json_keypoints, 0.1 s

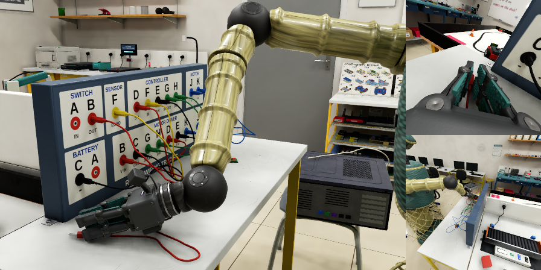R 707 389 881, 85 41 -33, 43 -90 0, 12. Camera 224 888 1233, 42 -87 -25, -90 -44 1
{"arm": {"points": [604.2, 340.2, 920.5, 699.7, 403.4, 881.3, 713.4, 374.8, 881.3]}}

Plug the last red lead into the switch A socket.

{"arm": {"points": [604.0, 340.0, 924.3, 701.9, 398.1, 885.1, 710.7, 379.7, 885.1]}}
